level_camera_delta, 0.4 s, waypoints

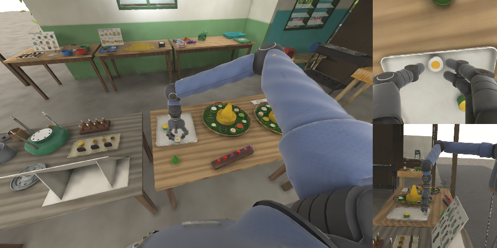R -63 711 558, 1 100 -1, -100 1 2, 41, tips 0 -32 176, 15 31 178, -15 31 178. Base. Camera 1545, 0 72 69, 100 0 0

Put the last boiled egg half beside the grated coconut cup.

R500522500500500500493t500503500i500496500m500496500 B500500500
